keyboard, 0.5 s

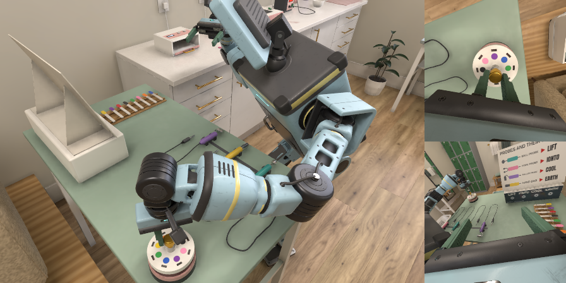R -44 386 1106, -45 29 -85, -88 5 48, 110. L -100 581 354, 0 100 2, -97 1 -26, 26. Base. Camera 685, 0 63 77, 100 0 0

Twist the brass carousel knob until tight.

L> s1 e55 j1 x26
